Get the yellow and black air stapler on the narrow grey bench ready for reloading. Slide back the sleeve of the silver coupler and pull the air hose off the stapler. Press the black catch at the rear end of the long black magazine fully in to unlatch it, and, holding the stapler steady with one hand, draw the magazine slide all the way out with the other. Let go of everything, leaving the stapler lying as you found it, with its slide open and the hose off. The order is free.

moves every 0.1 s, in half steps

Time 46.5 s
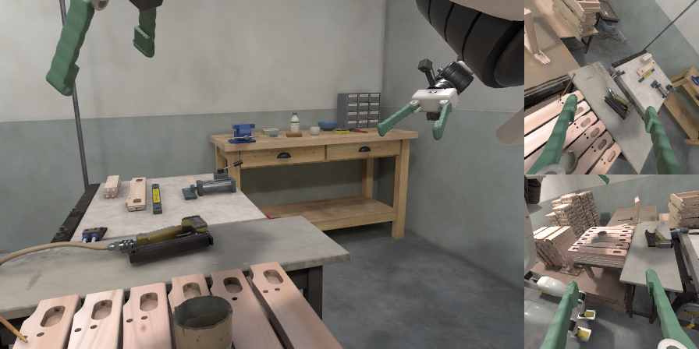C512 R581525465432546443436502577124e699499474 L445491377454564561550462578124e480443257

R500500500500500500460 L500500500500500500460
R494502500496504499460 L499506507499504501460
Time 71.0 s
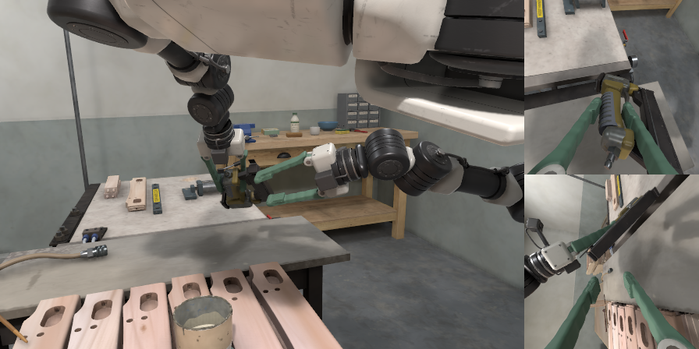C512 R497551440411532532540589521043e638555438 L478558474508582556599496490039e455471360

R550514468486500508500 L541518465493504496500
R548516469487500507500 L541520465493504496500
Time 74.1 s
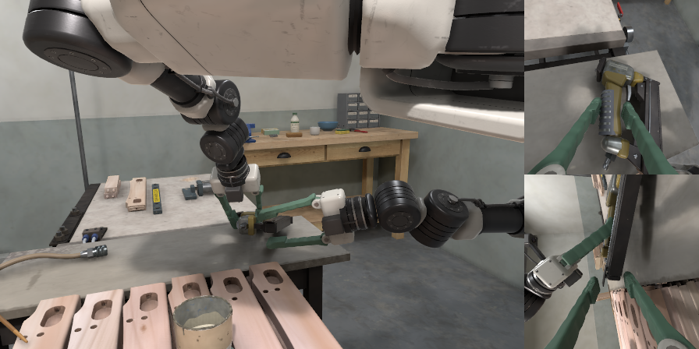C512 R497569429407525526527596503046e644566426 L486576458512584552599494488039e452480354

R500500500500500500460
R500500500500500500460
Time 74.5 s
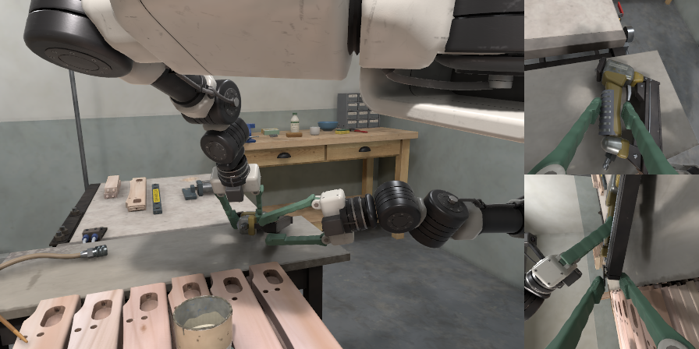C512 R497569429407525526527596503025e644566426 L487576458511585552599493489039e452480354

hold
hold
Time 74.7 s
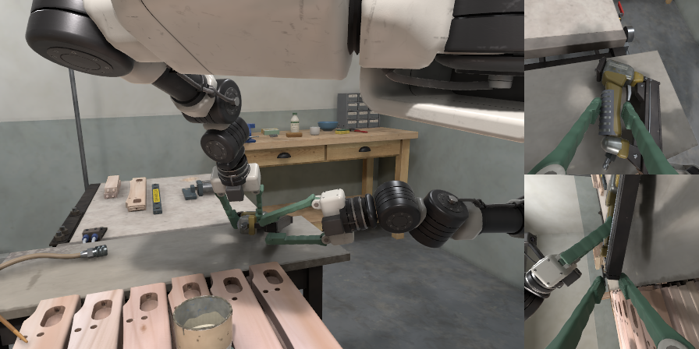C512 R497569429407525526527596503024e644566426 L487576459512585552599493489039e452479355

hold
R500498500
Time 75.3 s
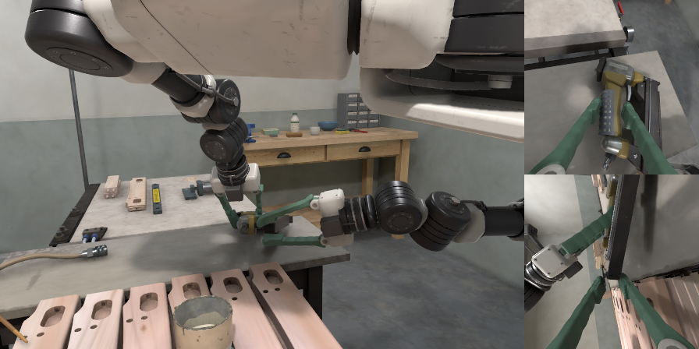C512 R495568423407525526526596502024e642566423 L486576459512585552599493489039e452479354

R486484443
R486484443501498499500
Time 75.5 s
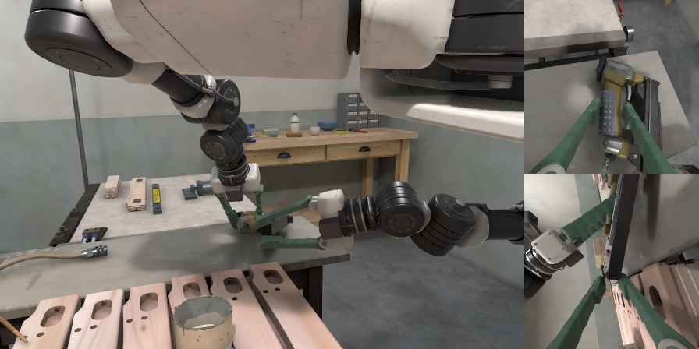C512 R494566417407525526526596502024e639567420 L486576459512585552599493489039e452480354

R486484443
R486484446
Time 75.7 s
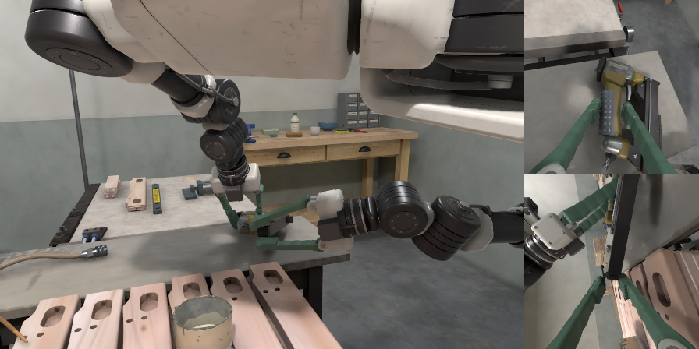C512 R492565411407525526527596502024e636567417 L486576459512585552599493489039e452480355

R490486456
R493490470504496499500
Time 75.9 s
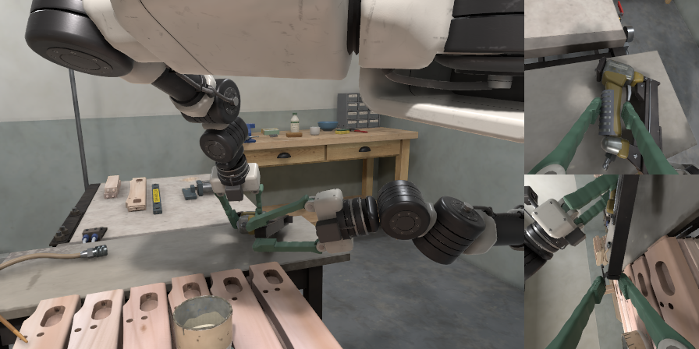C512 R491564407407525527527596502024e634567414 L486576458512585551599493489039e452479355

R497496483504496499500
R499494484
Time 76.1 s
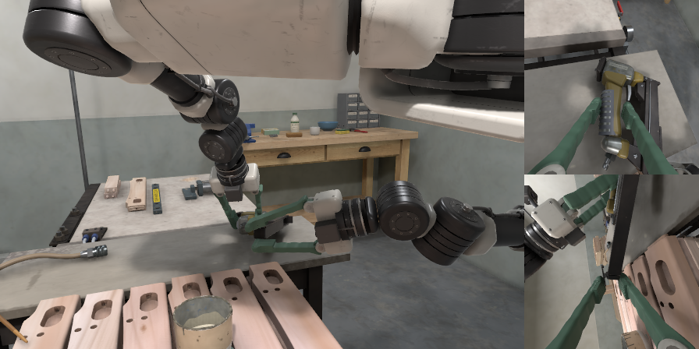C512 R491564407407525527527596502024e633566413 L486576458513585552599492488039e452479354

hold
hold
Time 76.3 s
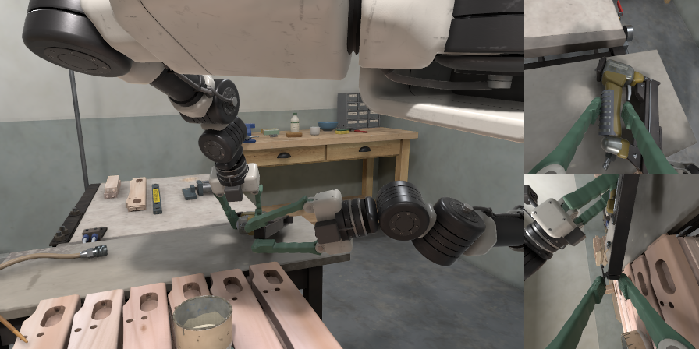C512 R491564407407526527527596502024e633566413 L486576458513585551599492488039e452479354

R500494489503496500522
hold
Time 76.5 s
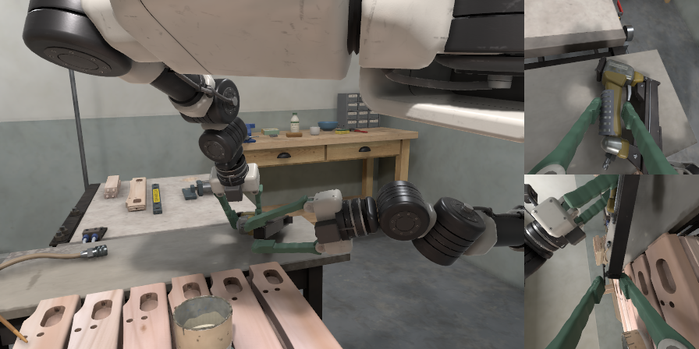C512 R490563406407525526527596502031e633566413 L486576458512585551599493488039e452479354

hold
R501502501501500499500
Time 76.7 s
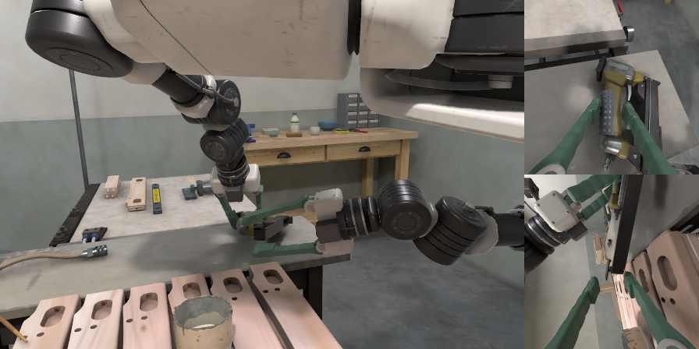C512 R490563405407525526527596503046e633566413 L486576459512585552599494488039e452480355

R504502501
R518498499
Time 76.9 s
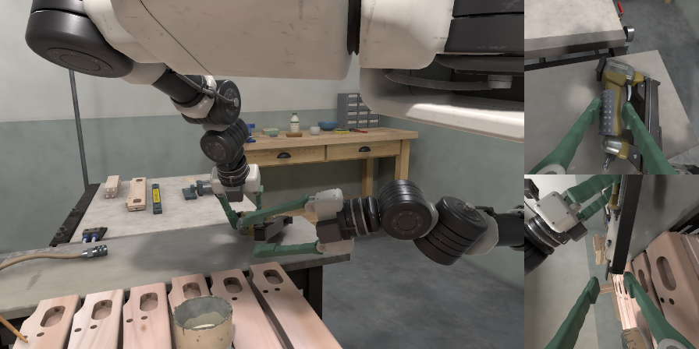C512 R491563405407525526527596503046e633566413 L486576459512585552599494488039e452480355

R538496496
R562488500
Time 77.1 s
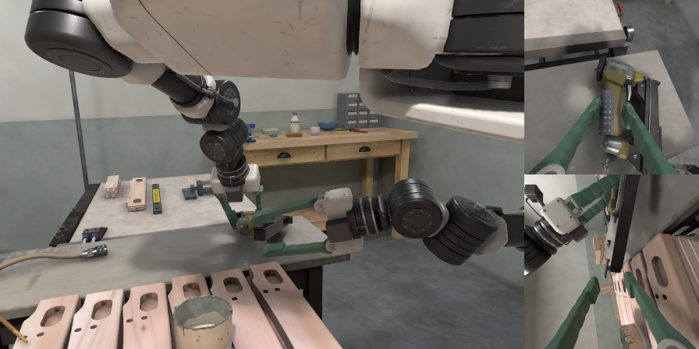C512 R496562405407526526527596503046e635567414 L486576459512585552599494488039e452480355

R579480506
R583474519e563506536 L504488504501502499500
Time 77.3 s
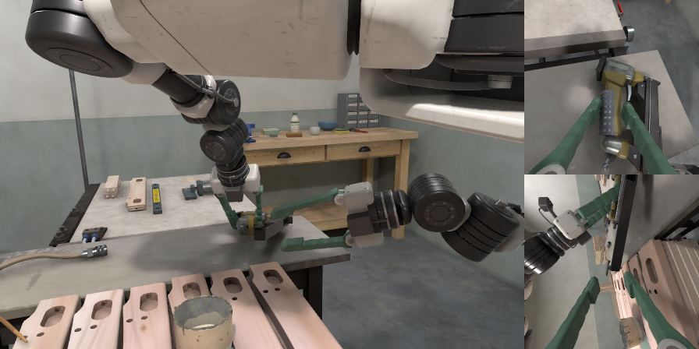C512 R505560406407526526527596503046e642569416 L486576459512585552599494488039e452480355

R580470530e563502541 L504478507504502499500
R579466535e565500540 L504460516509502497500
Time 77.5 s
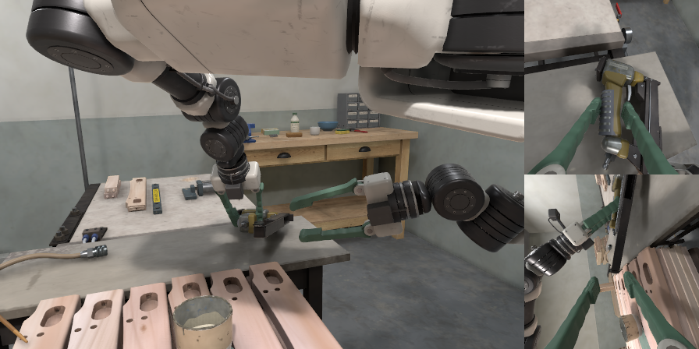C512 R514557410407526526527596503046e649569421 L487574460512584552599494487039e452479355

R578466533e563498536 L504450516511500497500
R562470526 L506442517514502497500
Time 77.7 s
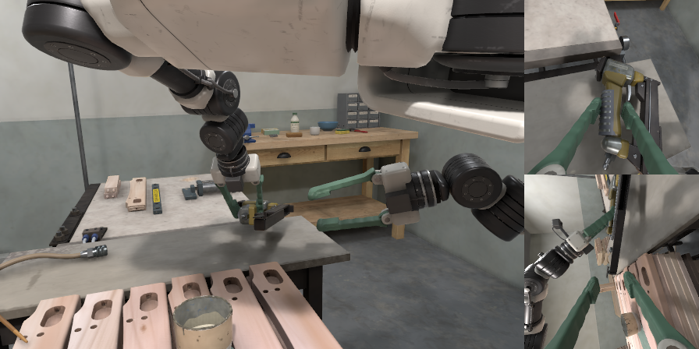C512 R522553413407526526527596503046e656569425 L487569462513582556599493487039e452478354

R544480519 L504444516514504497500
R521490510 L496446516514506497500
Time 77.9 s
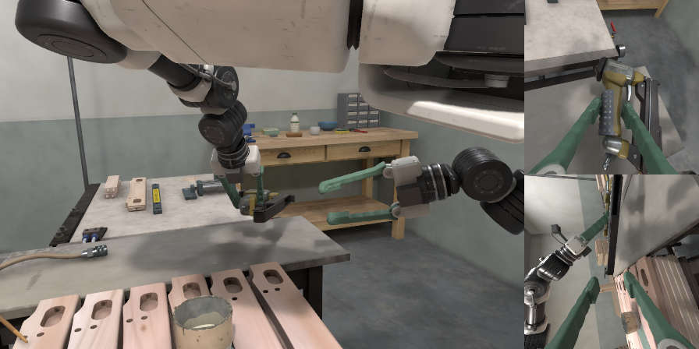C512 R526551415407526526527596503046e660569427 L488563464515579559599494484039e451476352

L480456511514512497500e490500473
L458474503511522497500
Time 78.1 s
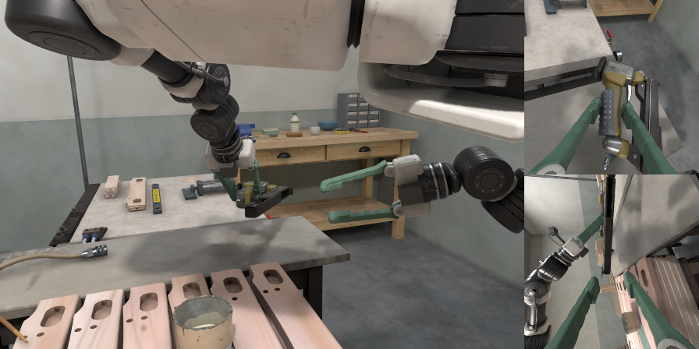C512 R526551415407526526527596503046e661568427 L485560465519577561597494478039e450476350

Re501502499 L435492494510530499500e493496476
L421506488508534500500
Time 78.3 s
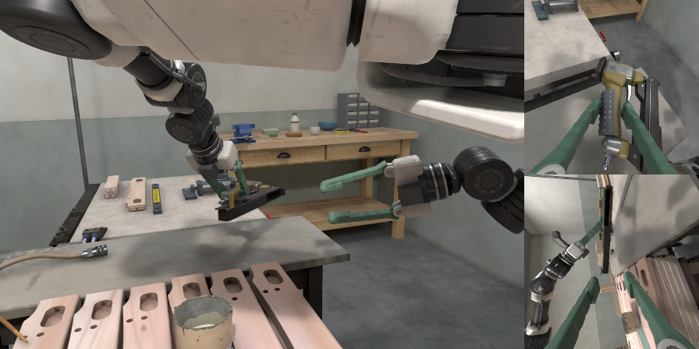C512 R526551415407526526527596503046e661568427 L477560464528575560593494465039e449475347

L417506490508534503500
L415508488507534504500
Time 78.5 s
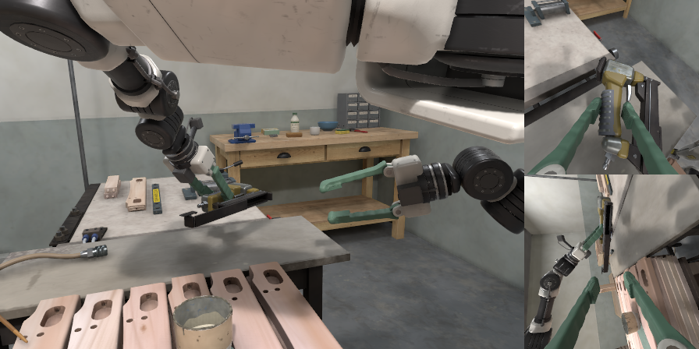C512 R526551415407526526527596503046e660569427 L468562463535574558587496452039e449475346

L415508488507534504500
L418510488506534503500
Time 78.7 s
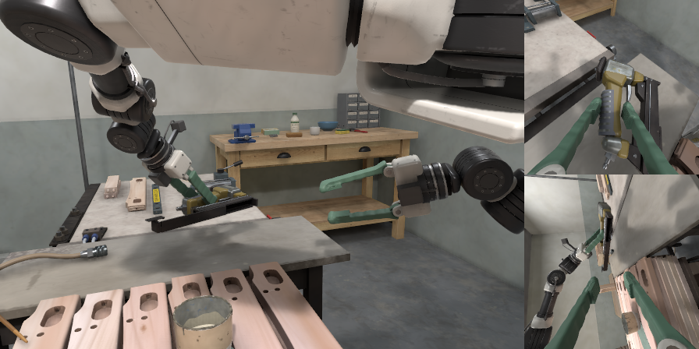C512 R526551415407526526527596503046e660569427 L458563462542573554580499440039e450476350

L422508490507532501500
L432506491506528503500
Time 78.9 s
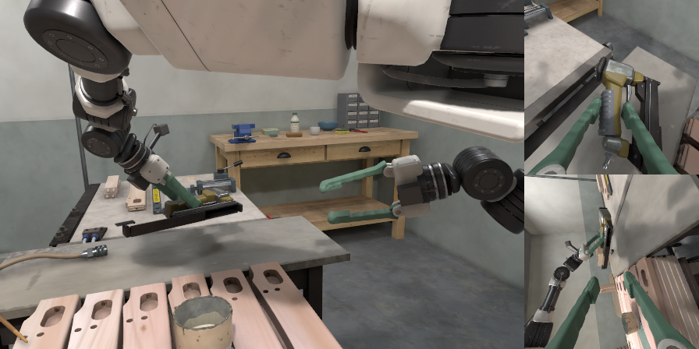C512 R526551415407526526527596503046e660569427 L450564461548572550571501430039e453478356

L445504490504524501500
L463500494503516500500
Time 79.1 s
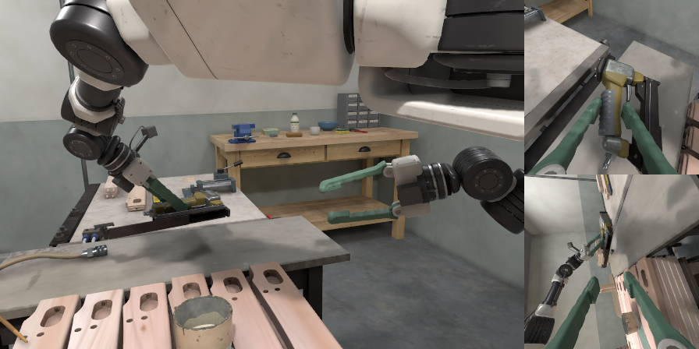C512 R526551415407526526527596503046e660569427 L445565460552572546564502423039e455481362

L479498496501508501500
L492496497500504500500
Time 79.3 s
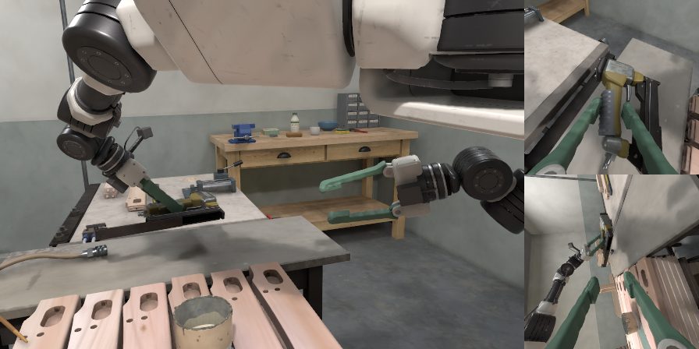C512 R526551415407526526527596503046e660569427 L443566460552573545562503422039e457482365

hold
hold
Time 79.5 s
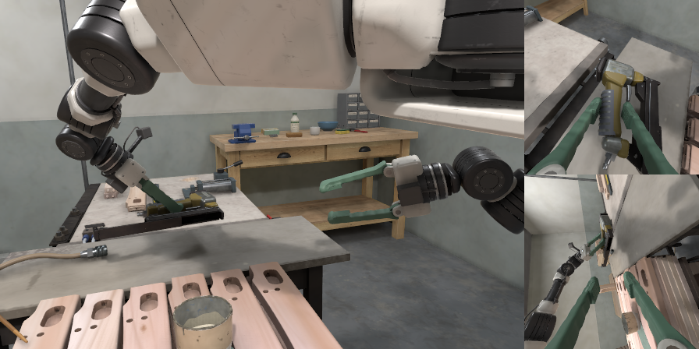C512 R526551415407526526527596503046e660569427 L443566460553573544562503422039e457483366

hold
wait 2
R503498497
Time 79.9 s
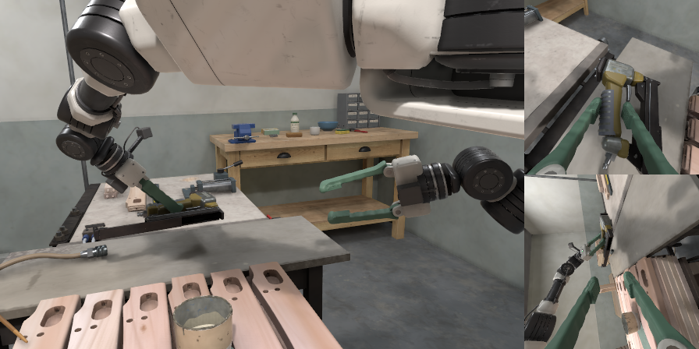C512 R526551415407526526527596503046e660569427 L443566460553573544562503422039e457483366

hold
R503500497
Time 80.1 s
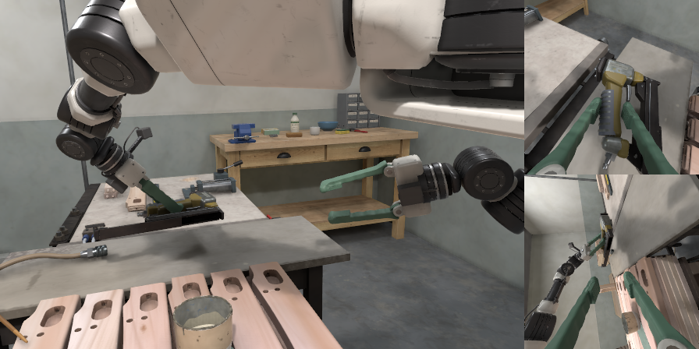C512 R526551415407526526527596503046e661569427 L443566460553573544562503422039e457483366

hold
hold
hold
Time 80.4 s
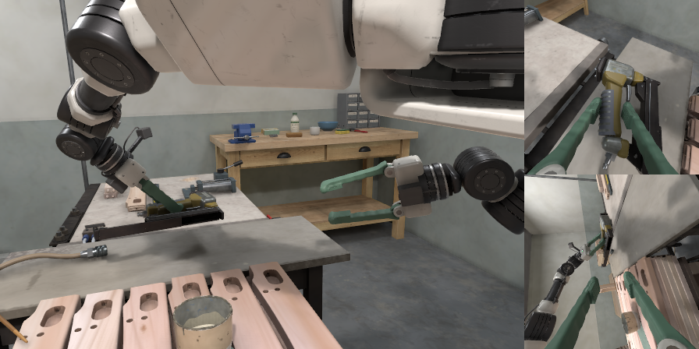C512 R526551415407526526527596503046e661569427 L443566460553573544562503422039e457483366

L496506493
L489524489
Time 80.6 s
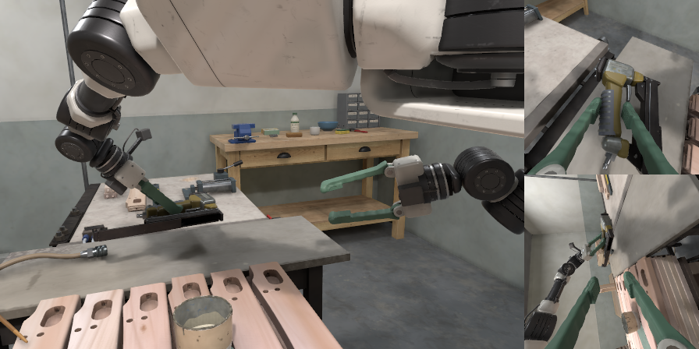C512 R526551415407526526527596503046e661569427 L442568459553573544562503422039e457484366

L483544483499500499500
L479552481499500501500
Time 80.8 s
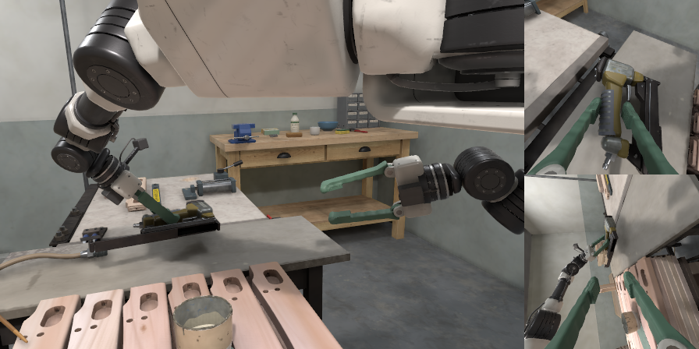C512 R526551415407526526527596503046e661569427 L440574457553573544562502422039e458488367

L485544484
L492528491
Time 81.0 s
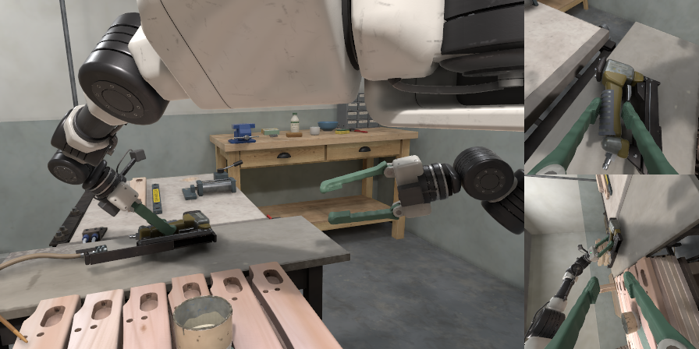C512 R526551415407526526527596503046e661569427 L438579456552574544562503422039e459492368

L497518494
L501518496499500499511
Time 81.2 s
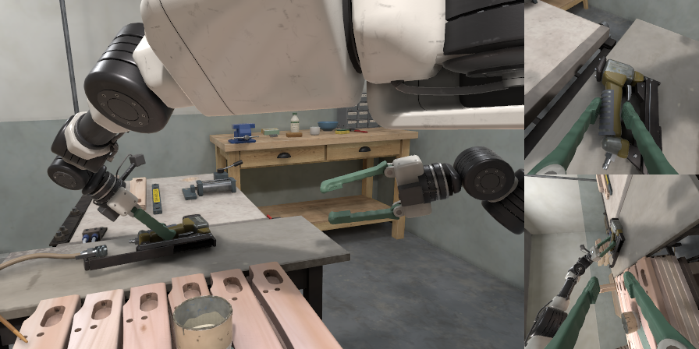C512 R526551415407526526527596503046e661569427 L438581456552573544562503422039e460495369

L500512497
L503508497499500501500
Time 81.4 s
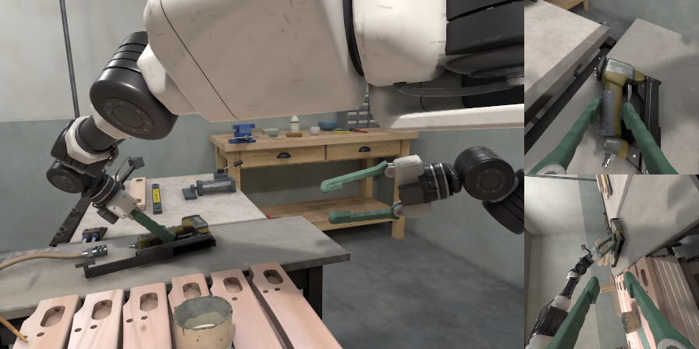C512 R526551414407526526527596503046e661569427 L438582456552573544562502422045e461498370

hold
hold
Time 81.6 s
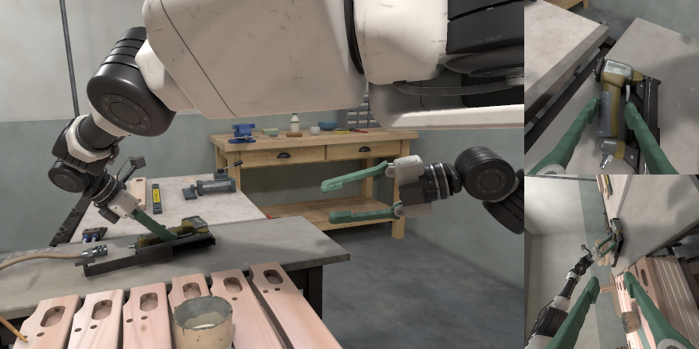C512 R526551414407525526527596503046e661569427 L438582455552574544562503422050e460496369

hold
L499498501
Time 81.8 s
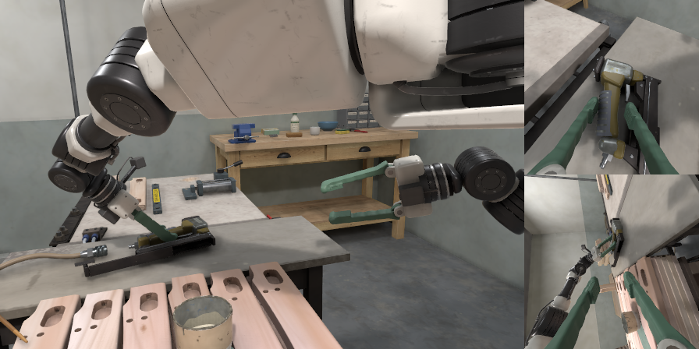C512 R526551414407525526527596503046e661569427 L438582455552574543562502422050e460496369

L497482500
L496462496
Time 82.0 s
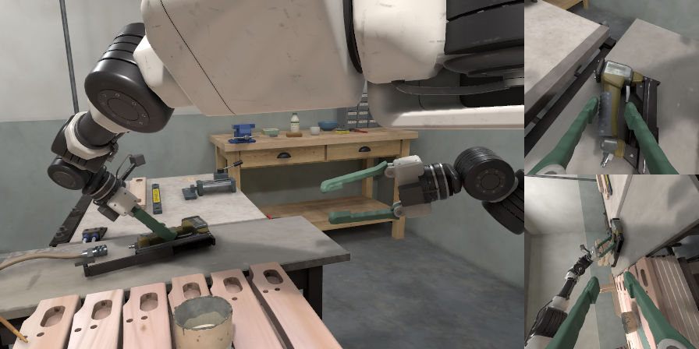C512 R526551415407526526527596503046e661569427 L438579456552574544562503422050e460495369

L496442493500498500500
L497434491500496500500
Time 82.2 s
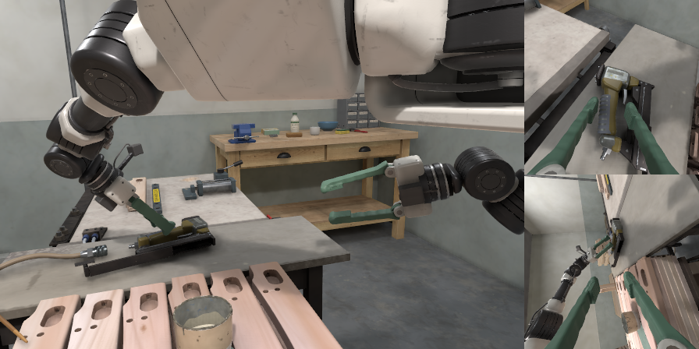C512 R526551414407525526527596503046e661569427 L437573455551574544563503423050e458490366

L504446484500488500500
L513466476499480499500
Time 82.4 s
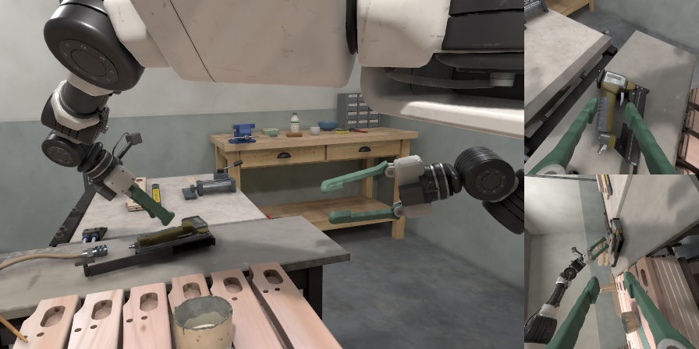C512 R526551415407525526527596503046e661569427 L438568453548574547567503426050e454482361

L517472472500478497500e467466415
L520472472501476499500e468478408
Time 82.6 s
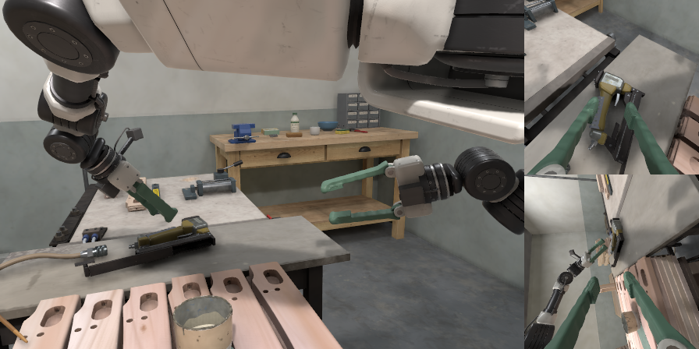C512 R526551414407525526527596503046e661569427 L440565450545573551574502433050e451478351

L524472468500472500500e471478399
L527470465501468499500e477480394
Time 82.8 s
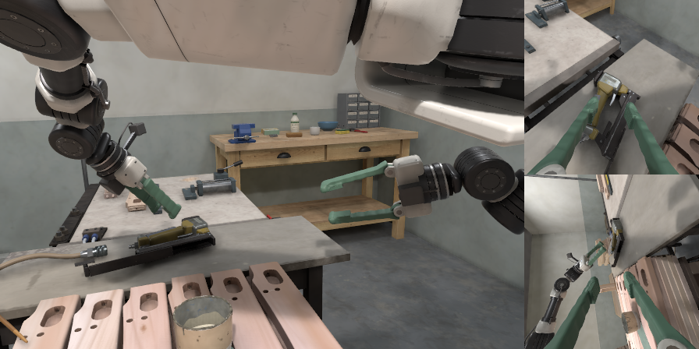C512 R526551415407525526527596503046e661569427 L443562446538573556581503442050e448475340

L529472463501466499500e487488398
L526478469501472499500e494496419
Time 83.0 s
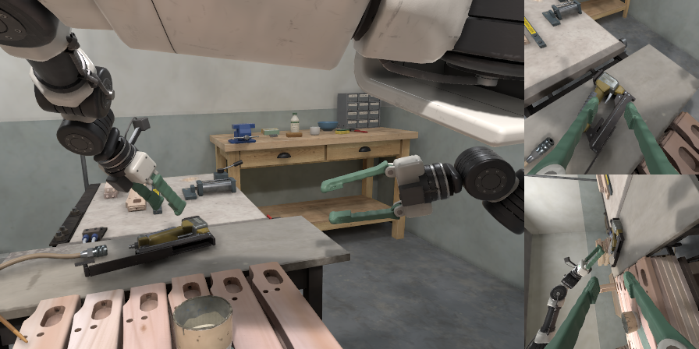C512 R526551414407525526527596503046e661569427 L446558442531573561588503453050e446474328

L519482479501480499500e499504445
Re500498503 L509494489499490499500
